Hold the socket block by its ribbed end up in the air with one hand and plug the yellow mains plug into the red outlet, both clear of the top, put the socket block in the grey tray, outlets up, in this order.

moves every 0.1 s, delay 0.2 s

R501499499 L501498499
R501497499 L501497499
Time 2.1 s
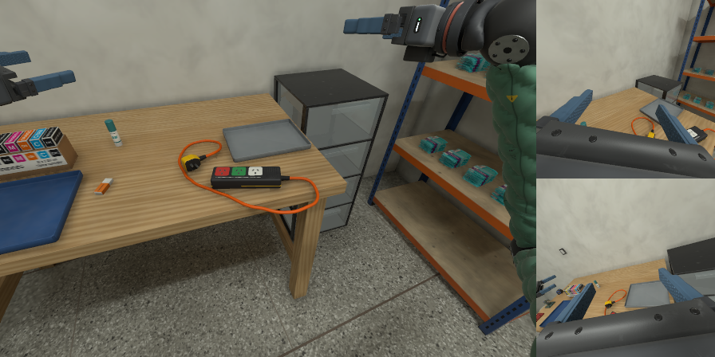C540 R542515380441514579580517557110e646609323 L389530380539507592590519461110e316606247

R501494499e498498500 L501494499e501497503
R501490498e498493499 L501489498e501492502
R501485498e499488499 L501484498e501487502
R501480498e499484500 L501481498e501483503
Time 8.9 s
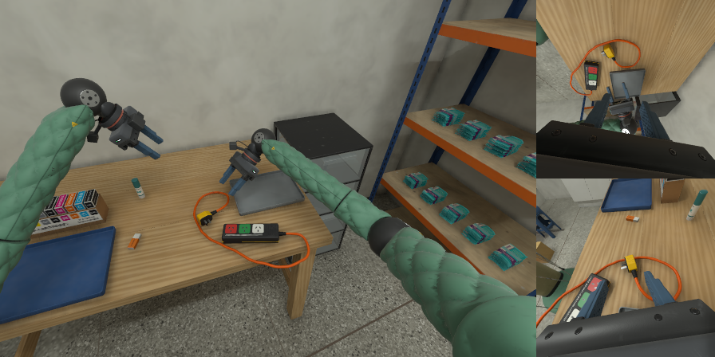C540 R457650416441568457439498579064e575627347 L416599407548584525487478597052e348620295

R483526491
R486520489501499499500 L502498499
R490515490
R493508493
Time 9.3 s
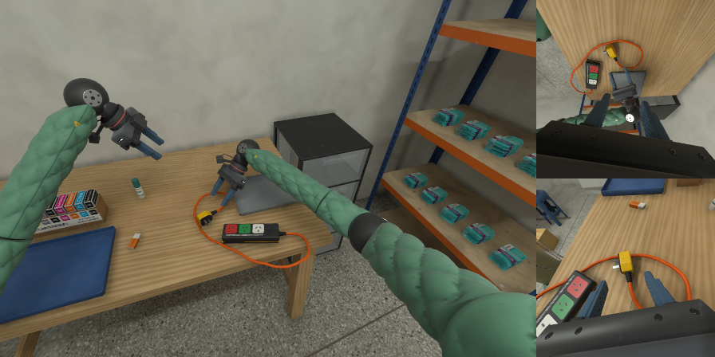C540 R449663414447571453434500575064e567628348 L416599407548584525486479597052e348620295

R497503497
R500500498
hold
hold
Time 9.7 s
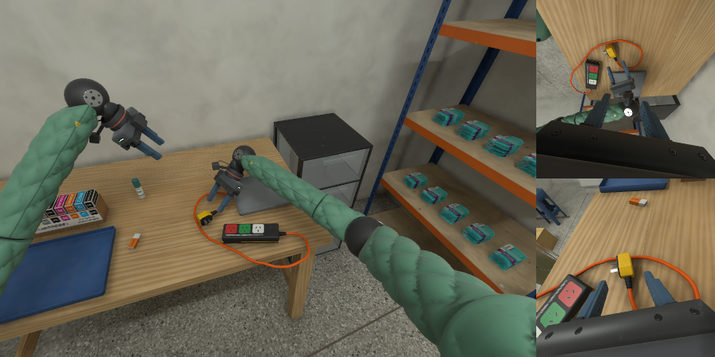C540 R446666412447571453434500575064e565629347 L416599407548584525486479597052e348620295

R501498499
hold
R501498499 L502497498
R502497498 L502496498
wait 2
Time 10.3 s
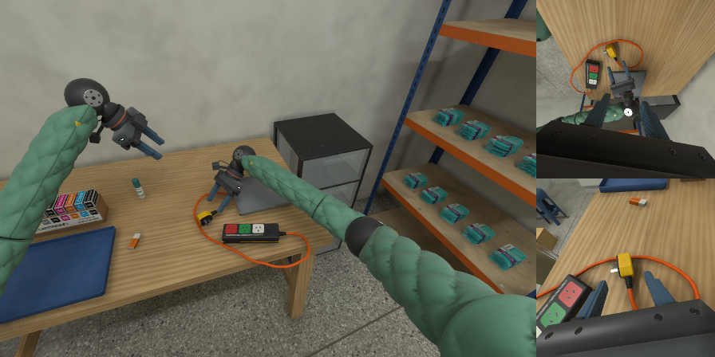C540 R447665412447571453434500575064e566629347 L417599407548584525486479597052e348620295

R501498499 L502498499
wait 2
R499501498
R497504496500501500500
R494509494500502500500
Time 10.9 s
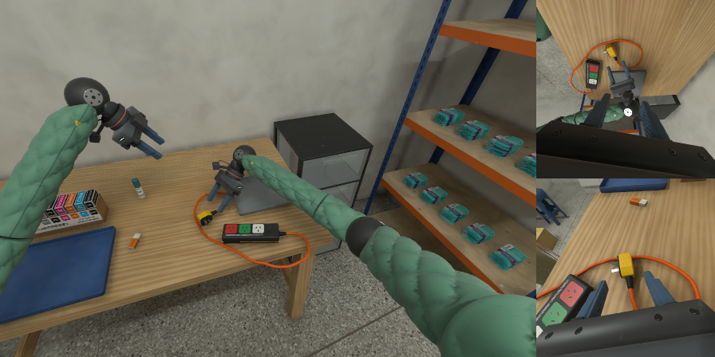C540 R447665412447571453434500575064e566629347 L417599407548584525486479597052e348620296

R492513492501502500500 Le506503504
R491513491
R492511491500501501500
R494507494 L501498499
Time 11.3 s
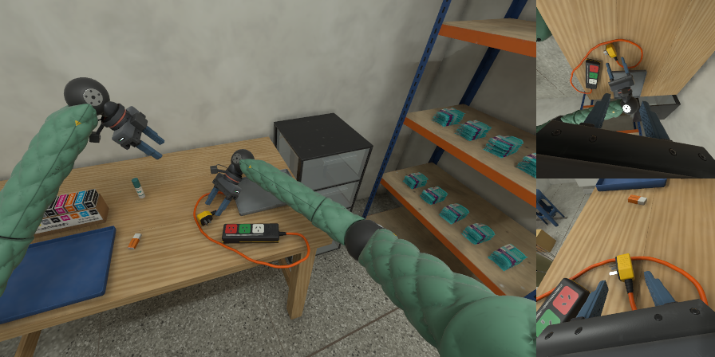C540 R444670409446571455436500577064e564632345 L417599407548584525486479597052e349621296

R496505496
R498501497
hold
hold
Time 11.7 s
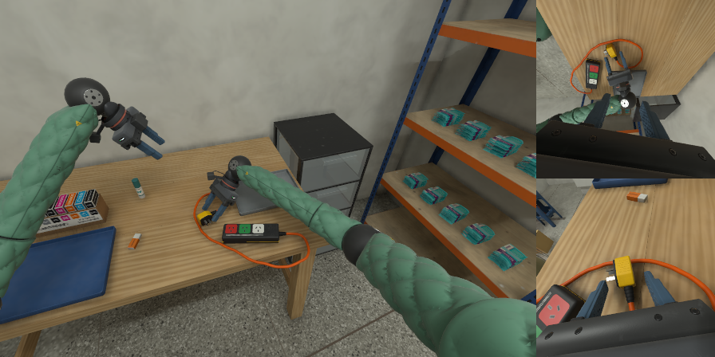C540 R441674407445570455436500577064e563633344 L417599407548584525486479597052e349620296

R501498499500500500460
R501498499500500500460
R501498499500500500460
R501498499500500500467
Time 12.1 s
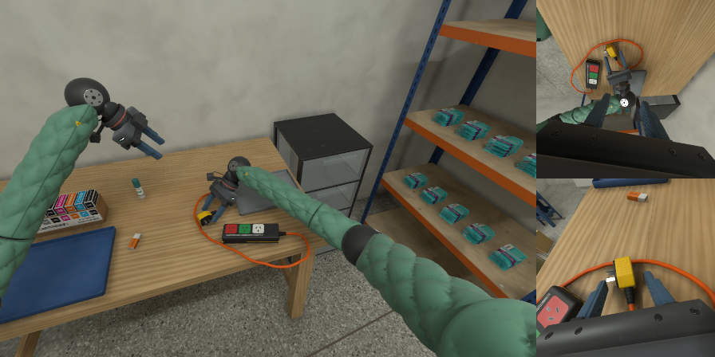C540 R441674407445570455436500577034e563633344 L417599407548584525486479597052e349620296

hold
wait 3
R501494499 L502499499
R501489499501500500500e492498502 L502500499499499500500
R502482498504500501500 L502501500498498500500
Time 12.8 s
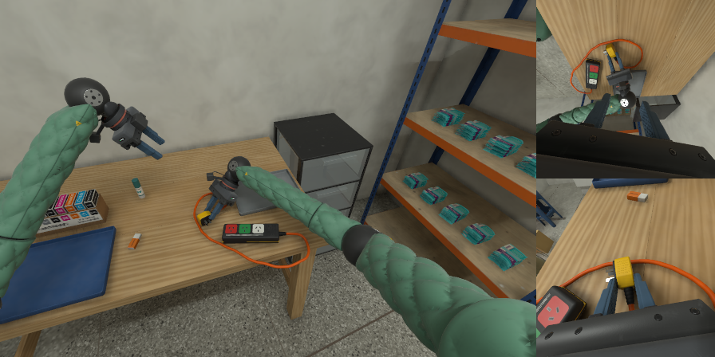C540 R441673407445571455436500577029e563633344 L417599407548584525486480597052e349620296

R502477496508499503500 L502500500498498500500
R503474495513498505500 L502500500498498500500
R504473493519498506500 L502500499498498500500
R504474491523498508500 L502502500497498500500
